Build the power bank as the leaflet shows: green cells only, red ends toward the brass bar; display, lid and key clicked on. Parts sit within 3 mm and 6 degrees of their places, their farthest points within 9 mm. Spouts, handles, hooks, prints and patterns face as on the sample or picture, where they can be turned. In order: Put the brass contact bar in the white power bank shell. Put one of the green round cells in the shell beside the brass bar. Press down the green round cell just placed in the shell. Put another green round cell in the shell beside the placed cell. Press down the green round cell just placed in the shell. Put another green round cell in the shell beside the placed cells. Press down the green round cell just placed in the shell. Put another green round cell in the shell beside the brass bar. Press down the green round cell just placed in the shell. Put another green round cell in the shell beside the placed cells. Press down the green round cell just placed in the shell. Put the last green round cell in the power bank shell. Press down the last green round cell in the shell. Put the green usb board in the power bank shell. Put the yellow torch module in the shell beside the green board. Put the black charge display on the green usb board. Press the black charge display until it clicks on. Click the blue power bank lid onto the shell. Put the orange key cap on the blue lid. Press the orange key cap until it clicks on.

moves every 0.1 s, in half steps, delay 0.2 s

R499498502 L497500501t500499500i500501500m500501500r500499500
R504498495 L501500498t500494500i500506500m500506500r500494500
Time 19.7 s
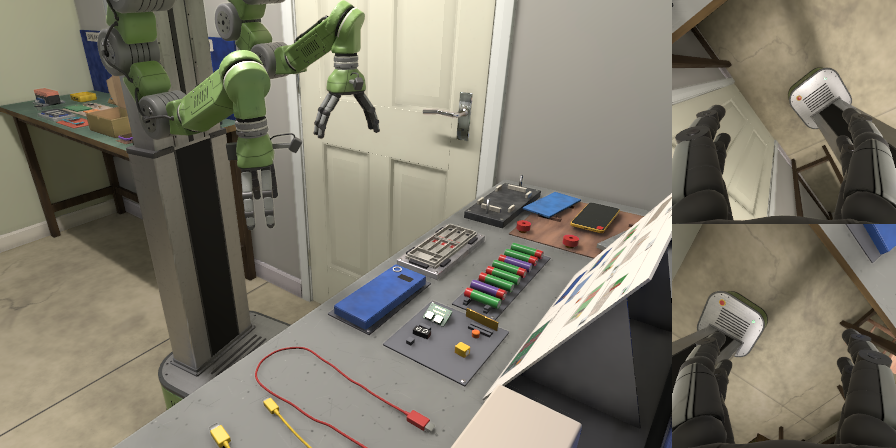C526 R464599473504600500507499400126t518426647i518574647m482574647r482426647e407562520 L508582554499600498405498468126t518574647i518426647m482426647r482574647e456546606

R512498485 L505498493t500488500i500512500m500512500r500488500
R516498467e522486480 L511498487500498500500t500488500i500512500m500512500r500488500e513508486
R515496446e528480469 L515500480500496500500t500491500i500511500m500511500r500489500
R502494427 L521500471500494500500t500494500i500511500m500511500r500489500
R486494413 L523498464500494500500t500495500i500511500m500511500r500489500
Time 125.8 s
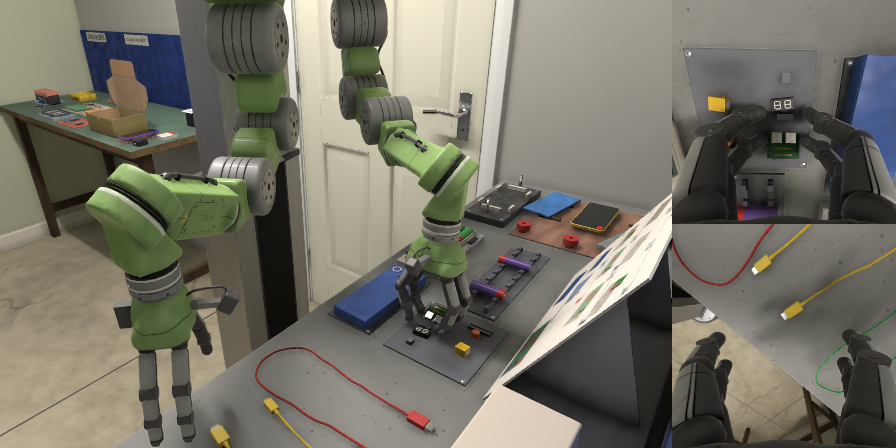C526 R451615366504600500510500400126t518426647i518574647m482574647r482426647e462575439 L540629419493599492424500566039t518528647i518472647m482472646r482528647e527564499

Lt500495500i500505500m500505500r500495500
Lt500495500i500505500
L501500503t500495500i500505500m500505500r500495500
Lt500498499i500503499m500503499r500497499
Lt500495498i500507498m500507498r500493498
L499496504t500496499
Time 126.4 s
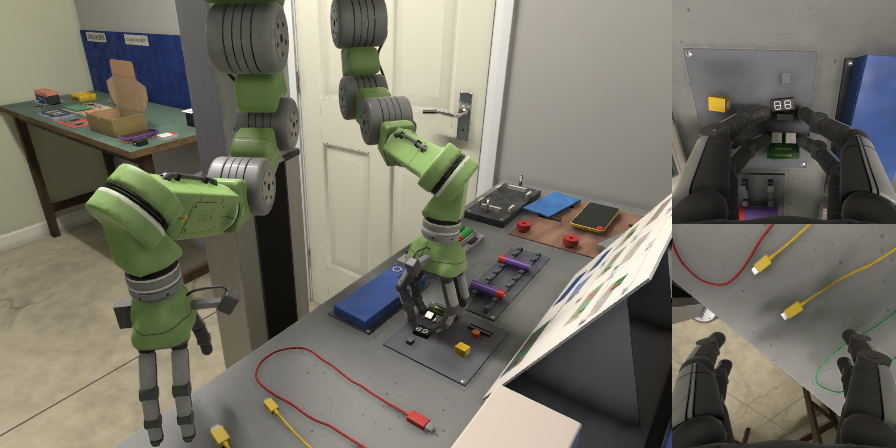C526 R451615366504600500510500400126t518426647i518574647m482574647r482426647e462575439 L540629419493599492424500566028t518522647i518478647m482477646r482523647e527564499

L499488504i500506499r500493499
L499478502t500498500
L500464506
L500456513499500502500t500503501i500495502m500502501r500498500
L500468530495500507500
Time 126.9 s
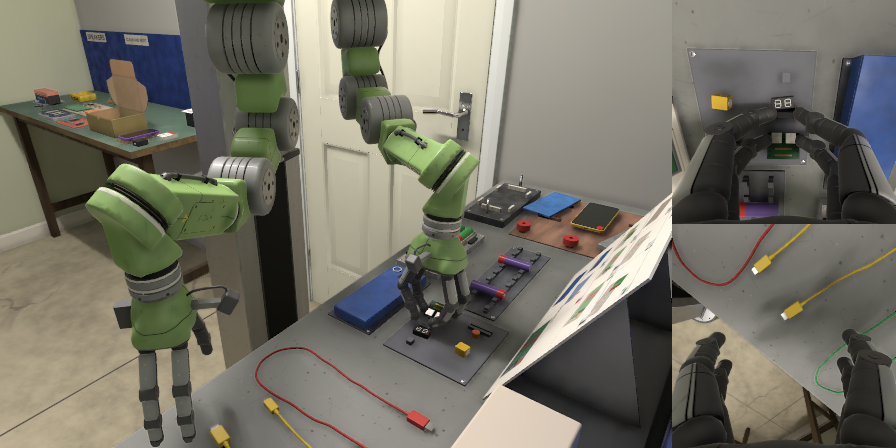C526 R451615366504600500510500400126t518426647i518574647m482574647r482426647e462575439 L540626419493599492425500566016t518517645i518485645m482478646r482522647e527562500

L503482547492500510500
L504492573488498515500m500503500
L505496595483498519500m500504499r500497499
L506500606482498521500e491538613
L507500608482500521500
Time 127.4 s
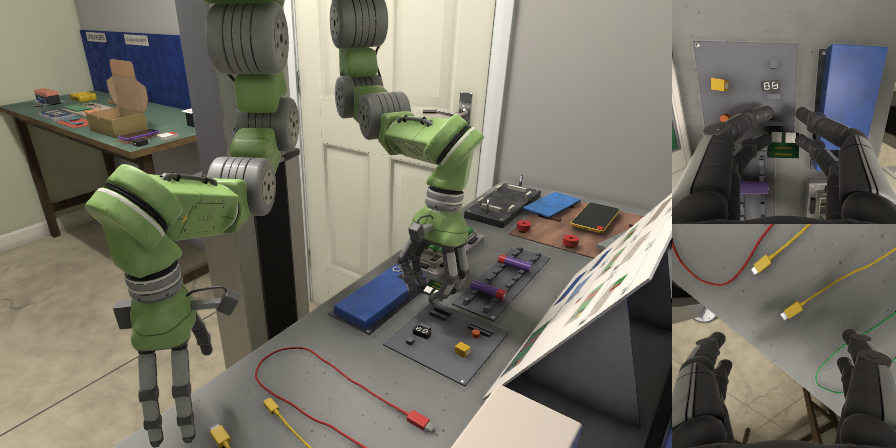C526 R451615366504600500510500400126t518426647i518574647m482574647r482426647e462575439 L541620431484597484424498565024t518520646i518480647m482478648r482522647e527566518

L506502610481500523500m500504498r500496499
L508502606483498524500
L505502595486498521500m500505498
L504502580488500517500r500495499
L502502556490500511500m500505499
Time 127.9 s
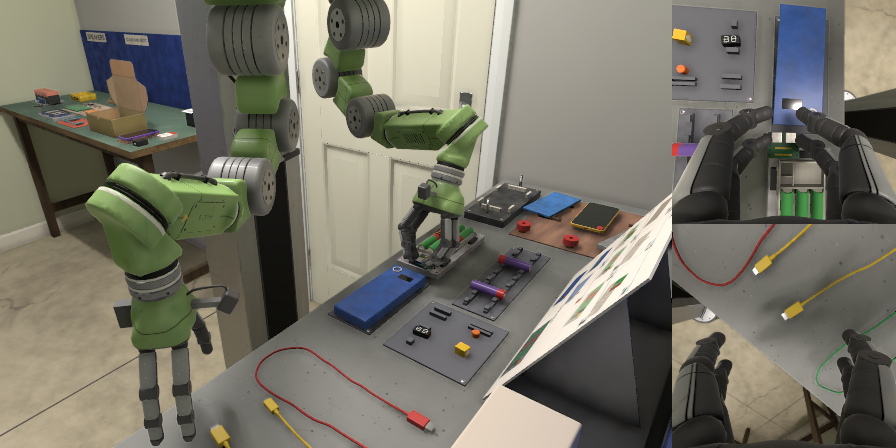C526 R451615366504600500510500400126t518426647i518574647m482574647r482426647e462575439 L542620459466588467424495564024t518520646i518480647m482478647r482522647e519571545

L501502534495500507500
L500502517r500494499
L501502509499500502500m500506499
Lr500494498
Lr500494498
